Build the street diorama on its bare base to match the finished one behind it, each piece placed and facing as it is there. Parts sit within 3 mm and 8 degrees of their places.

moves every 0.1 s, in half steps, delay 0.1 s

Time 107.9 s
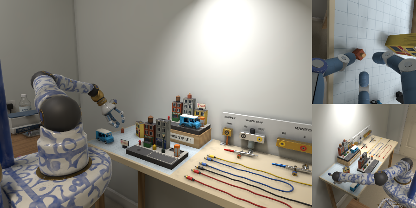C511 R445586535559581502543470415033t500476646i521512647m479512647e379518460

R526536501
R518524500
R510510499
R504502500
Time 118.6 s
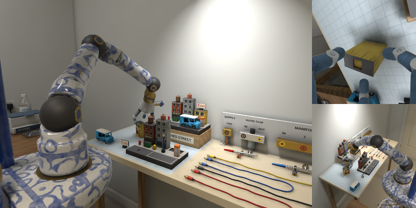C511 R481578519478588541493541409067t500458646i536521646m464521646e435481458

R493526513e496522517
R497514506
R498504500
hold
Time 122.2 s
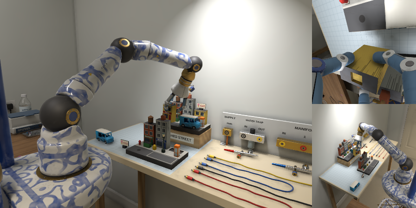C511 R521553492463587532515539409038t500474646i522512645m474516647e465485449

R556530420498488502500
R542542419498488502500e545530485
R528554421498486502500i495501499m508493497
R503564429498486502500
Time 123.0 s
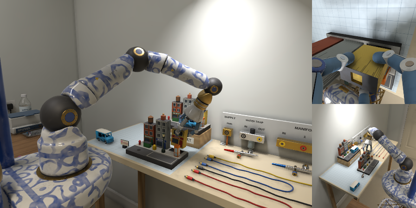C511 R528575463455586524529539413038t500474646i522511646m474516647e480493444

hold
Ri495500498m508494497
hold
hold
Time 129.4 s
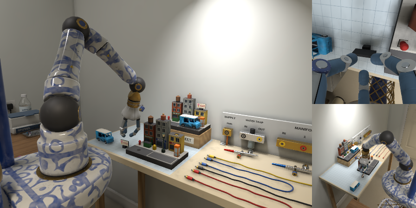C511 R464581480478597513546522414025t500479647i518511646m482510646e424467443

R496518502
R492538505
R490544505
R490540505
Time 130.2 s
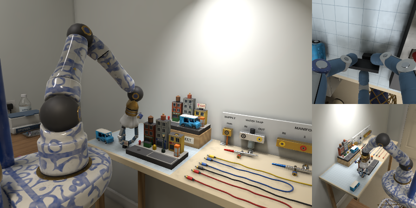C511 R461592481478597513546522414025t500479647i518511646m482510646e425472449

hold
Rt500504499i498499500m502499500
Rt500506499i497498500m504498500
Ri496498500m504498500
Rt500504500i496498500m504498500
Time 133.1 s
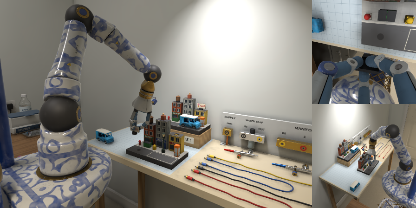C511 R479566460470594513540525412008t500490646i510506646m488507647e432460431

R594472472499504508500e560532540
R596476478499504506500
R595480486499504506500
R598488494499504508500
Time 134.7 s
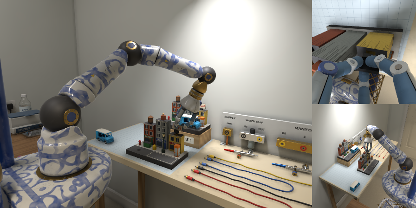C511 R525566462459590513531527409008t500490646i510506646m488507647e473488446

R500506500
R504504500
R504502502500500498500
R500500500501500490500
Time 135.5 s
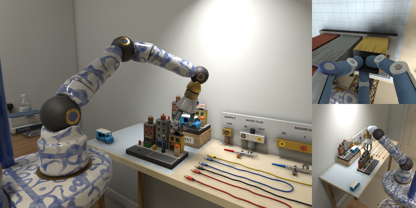C511 R524568462472595515536524410008t500490646i510506646m488507647e466484448

hold
hold
hold
Ri499500500m503497498
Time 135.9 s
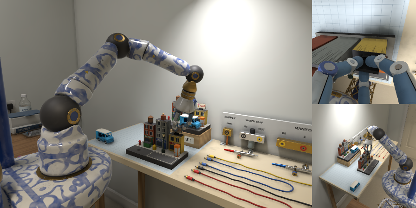C511 R524568462477596515537523410008t500490646i510506646m488507647e462480448

Rt500501500m501499500
Rt500499500i501500500m499500500
Rt500498500i501501500m499501500
Rt500498500i502502500m498501500
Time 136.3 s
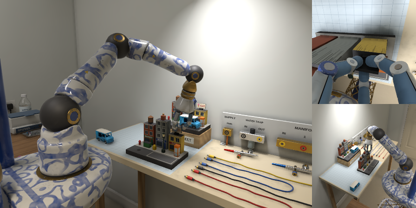C511 R524568462477596515537523410009t500489646i511506646m487507647e462481448

Rt500497500i503502500m498501500
Rt500494500i505503500m495503500
Rt500489500i509505500m492505500
hold
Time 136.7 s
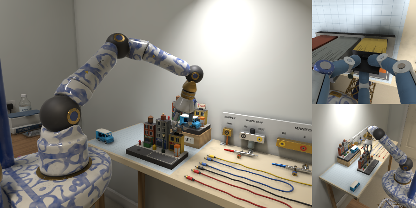C511 R524568462477596515537523410018t500483646i514508646m484509647e462481448

Rt500494500
hold
hold
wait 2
R500478500
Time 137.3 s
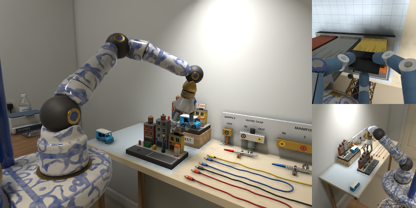C511 R524568462477596515537523410033t500475646i521512646m478513647e462481448

R500456500500498500500
R500452502500490500500
R501458508500480498500
R501466514498472498500
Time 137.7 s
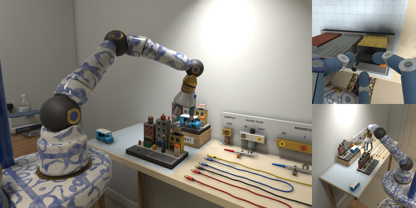C511 R524561462477596514540523411033t500475646i521512646m478513647e461478446

R500472516498466496500t500497500i503502500m498501499
R498478518500462496500t500491500i508504500m493504499
R496480519500462496500t500486500i512507500m488506500
R492482517500464496500t500484500i515508500m485508500
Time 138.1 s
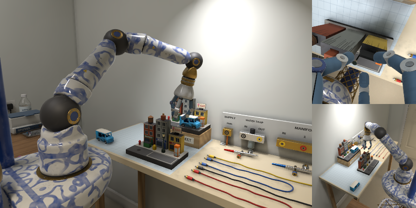C511 R524554465477597508561520424040t500472646i524514646m476514646e460477445

R488482517502464496500t500483500i516509500m484509500
R486484520502464498500t500483500i516509500m484509500
R484486520500464498500t500483500i516509500m484509500e487500507
R482488518500464496500t500483500i516509500m484509500
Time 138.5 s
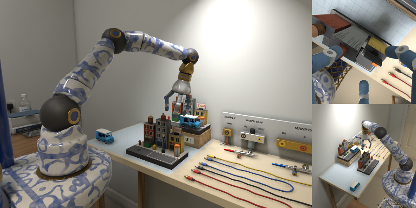C511 R522551469478598502580519443082t500450647i542524647m458524647e458476445

R480490518502462496500t500483500i516509500m484509500
R480492516502462496500t500485500i513508500m487508500
R480492516502464496500t500490500
R478492516502464498500
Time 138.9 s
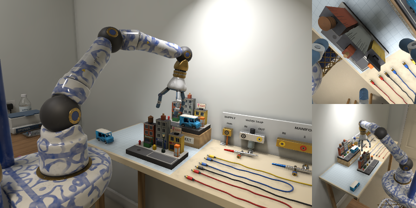C511 R518549473482598497594516469127t500428647i562535647m438535647e454475446

R478494516502464498500t500499500
R477496514502464496500t500501500
R475496515504464496500
R475496513504464498500
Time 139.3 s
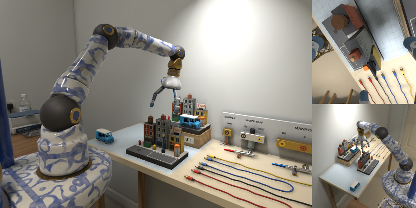C511 R513547477486599493599514496135t500424647i565538647m435538647e450472445

R477498514502464498500
R475498515502464498500
R475498513504462498500
R475498511504462500500e481490492
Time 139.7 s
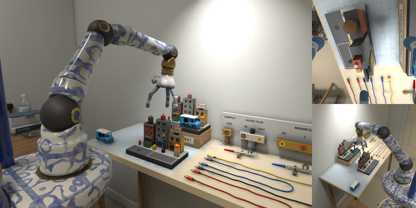C511 R508547480490599492596512524134t500425647i565538647m435538647e446469443

R475500513504464500500
R475500513504464498500
R475500511504464500500
R475500511504464500500
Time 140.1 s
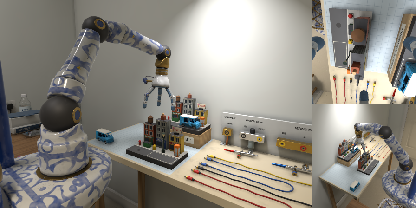C511 R502547482493599493586510550134t500425647i565538647m435538647e442467440

R475502513504464500500
R473502513504464500500
R475502511504464500500
R475502511504464500500
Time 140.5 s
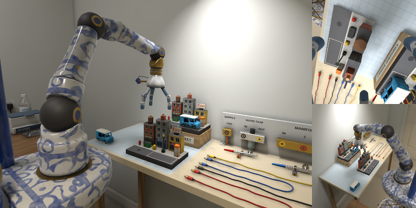C511 R497547485495600494569508572134t500425647i565538647m435538647e440464437

R477502508502466502500
R484500506502478502500
hold
R500500500
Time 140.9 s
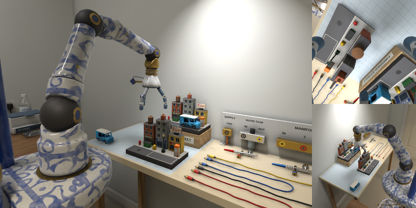C511 R492548487496600495550506586134t500425647i565538647m435538647e438463435

hold
R498500500500498500500
R488500503502484500500
R479502508502470500500
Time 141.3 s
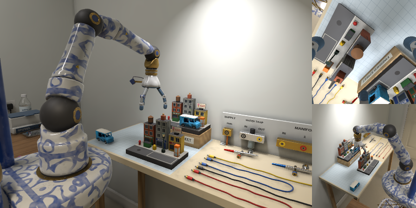C511 R492548487496600496548506588134t500425647i565538647m435538647e438463435

R477504510502464502500
R477504510504464502500
R475504509504464502500
R473504509504464502500
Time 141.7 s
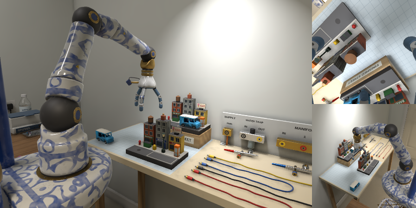C511 R486549489496600497523504597134t500425647i565538647m435538647e438462433

R475504509502464502500
R475506509502462504500
R475506509502462504500
R477506508502464504500e494500501
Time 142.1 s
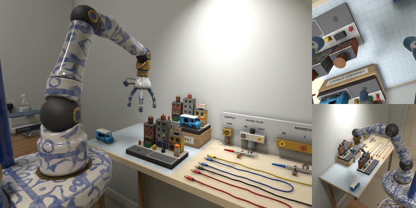C511 R481550491495600498494502600134t500425647i565538647m435538647e437461431

R477506508502464504500
R475506509502464504500
R475506509502464504500
R475506509502464504500
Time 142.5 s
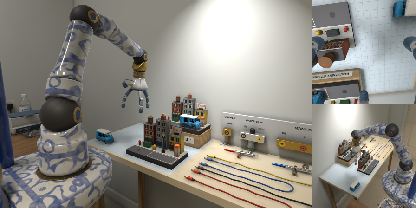C511 R475551493493600498467499594134t500425647i565538647m435538647e436461431

R475506509502464504500
R475506507500464504500
R477506506500464504500
R475508509500462504500
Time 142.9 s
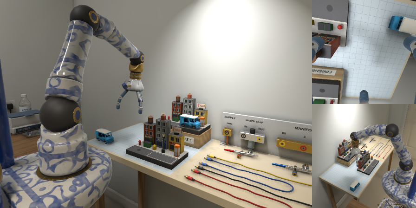C511 R469553495491600497442497581134t500425647i565538647m435538647e436461431

R475508507500462504500
R477508506500464504500
R477508506500464504500
R477510508500464504500
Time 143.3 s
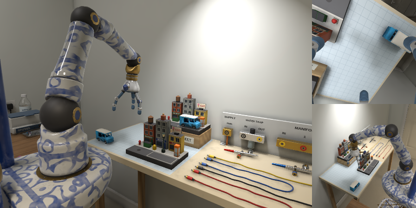C511 R464555496489599494422495562134t500425647i565538647m435538647e436461433

R475510507498464504500
R475508507498464504500
R475508507498464504500
R473512507498464502500
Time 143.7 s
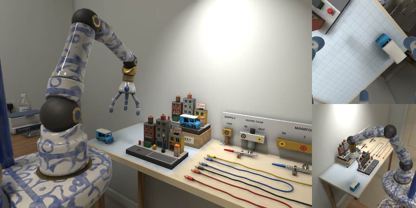C511 R459557498488599490408493538134t500425647i565538647m435538647e436462435

R463518508498470502500
R447522509500478502500e479506514
R429534509500488502500
R414548509
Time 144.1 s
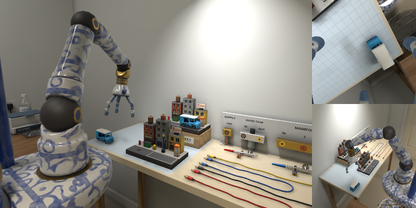C511 R449561499489599487402492518134t500425647i565538647m435538647e434464437

R414560503500500500500
R421564494
R436566484
R454562479
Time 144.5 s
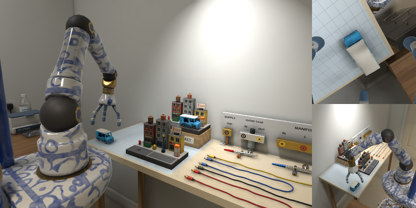C511 R431575499490599486402492517134t500425647i565538647m435538647e428466441

R476538484
R493512493
hold
hold
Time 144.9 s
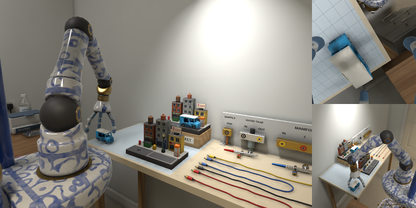C511 R426582496489599487402492518134t500425647i565538647m435538647e426467443

R498520498
R495540494
R495546494500498500500
R495542494
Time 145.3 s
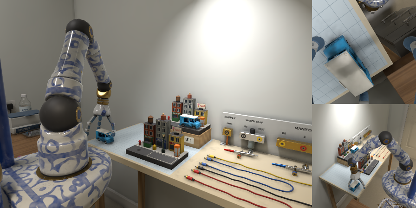C511 R426587496489599486402492517134t500425647i565538647m435538647e426469445

R497530494
R498516496
hold
R500500500
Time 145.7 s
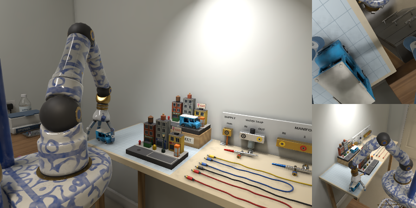C511 R425593495489599487402492517134t500425647i565538647m435538647e426471448

Rt500503500i498499500m502499500
Rt500508500i493496500m507496500
Rt500511500i490494500m510494500
Rt500501501i497498501m503498501
Rt500503501i495497502m505496502
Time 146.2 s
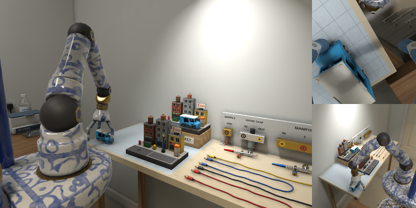C511 R425593495489599487402492517119t500432647i557533647m441535647e426471448

Rt500507501i492495502m509493502
R500498500
R500486500t500510501i492495500m511492501
R500470500t500511500i494497499m510490500
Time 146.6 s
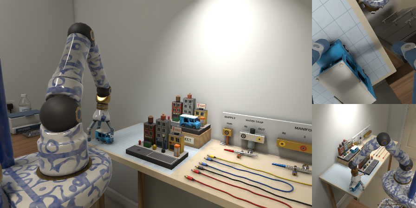C511 R425593495489599486402492517112t500432647i550529649m443535648e426471448

R500464500
R500466500m508488501e492488485
R500478500t500508501i501500500m508488501
Rt500506501i504502500m505490501
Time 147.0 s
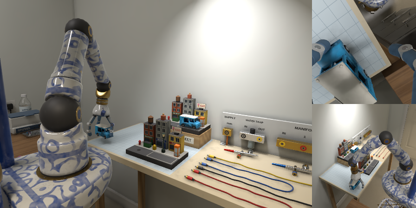C511 R425586495489599487402492517107t500434647i545526648m444536647e426468444

Rt500504501i507504500m502492501
Rt500503500i507504499m501494500
R506498497t500502500i507504499m500496500
R526488481t500506501i499500500m506493501
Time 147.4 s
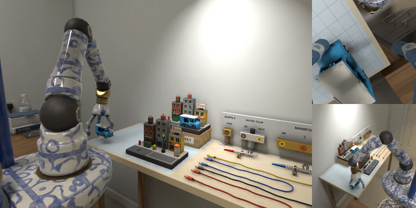C511 R425585495489599487402492517115t500432647i552530648m441534647e425468444

R553478465t500510501i493496501m512491502
R571478451500498500500t500510501m513490502
R581484442t500513501i492495500m514488501
R584488437500498498500
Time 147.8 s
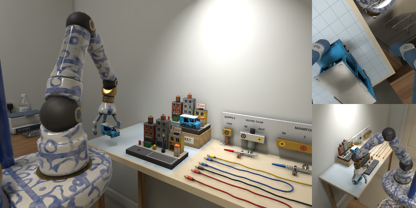C511 R437582487489599487402491516109t500433647i547527648m443535647e430464438

R584490437
R582494437500498498500t500510501i502501500m507488501
R582496437t500508501i505503500m504490501
R584496437500498498500t500506500i507504499m503492500e520492476
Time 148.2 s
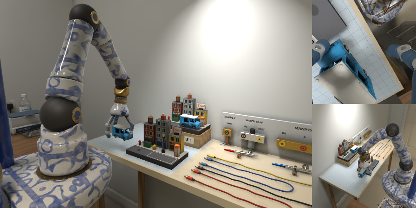C511 R455580473490599487401492515107t500433647i545526648m444535647e436460430

R584496437t500506500i507504499m503493500e520494480
R582498437500498498500t500505500m503494500e524496481
R584500435t500504501i504503500m504495501e527498485
R584500435500498498500i503502500
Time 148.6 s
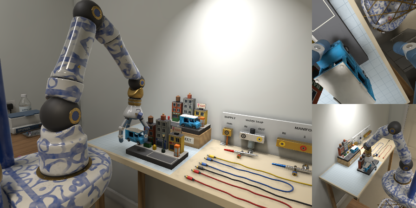C511 R474580459490599488401492514114t500433646i552530647m441535646e442459425

R582502437
R582504437500498498500t500507500i496498500m509492501
R580508440t500511500i491495500m514489501
R569518449t500512500i490494500m515488501
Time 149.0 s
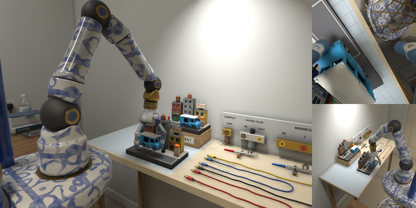C511 R492581445490599488401492512113t500433646i552530647m442535646e449459423

R554526460500498498500t500512501
R528518477t500509501i500500501m508488502
Rt500507501i505503500m505489501
Rt500506501i506504500m503491501
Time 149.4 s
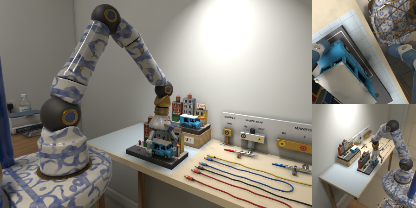C511 R501585438491599488401492511108t500434646i545526648m444536646e457462424

R500498502t500505501i506503500m503493501
Rt500504501i505503500m503495501
R500504500i504502499
R500508500502500498500t500505500i502501499
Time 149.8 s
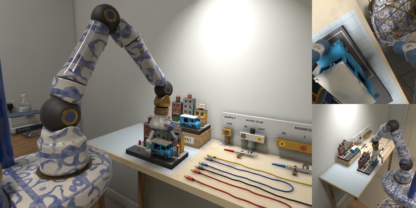C511 R501585438491599488401493511114t500433647i552530648m442535646e457462424

R500510500t500508500i496498500m509491501
R498508500502502498500t500512501i491495501m514488502
R498508502t500512501i491495500
R500506502m513488501
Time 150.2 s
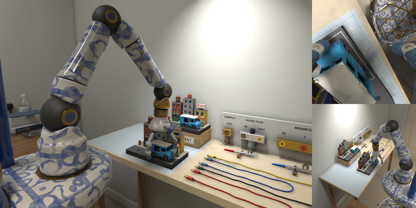C511 R501587438493599489401494512109t500434646i548528648m443535646e457463424

R502504500t500509501i501500500m508488501
R500504500t500507501i505503500m505490501
Rt500506501i506504500m503491501
R500504500t500505501i506503500m502493501
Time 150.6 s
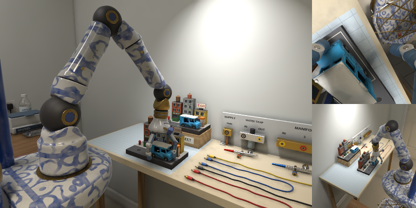C511 R501588438493599489401494512110t500433646i547527648m444535647e458463425

Ri505503500m502494501
Rt500505501m502495501
Rt500504500i503502499m502495500
Rt500508501i497498500m506491501
Rt500507501i495497500m506492501
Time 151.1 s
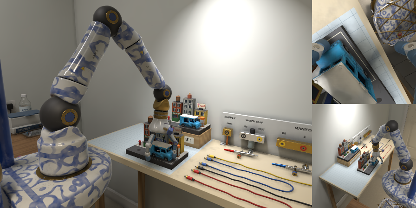C511 R501588438493599489401494512115t500433646i553531647m443536646e458463425

R500502500t500502501i499499501m502497501
Rt500499500i503502500m499500500
Rt500498500i504503500m498501500
Rt500498500i504502500m498501500
